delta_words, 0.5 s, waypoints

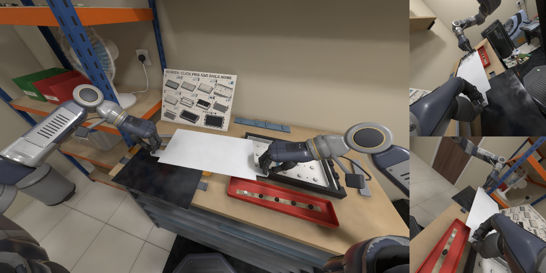R 209 390 256, -16 98 8, -94 -18 30, 0, tips 14 41 124, 22 52 125, 6 54 126, -10 43 56, -22 42 51. L -195 379 341, 15 99 1, -98 14 10, 0, tips 15 -41 123, 24 -52 124, 6 -54 126, -11 -43 56, -22 -42 51. Base. Camera 514, 0 68 73, 100 0 0

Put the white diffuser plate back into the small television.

R right 184 down 12 away 39 tipnear 1 ccw 2 open 1t506531483i498485493m499482489r500500500l500500500 L right 182 down 7 away 29 tipnear 1 ccw 1t504470484i496514494m499519489r500500500l500500500 B500500500
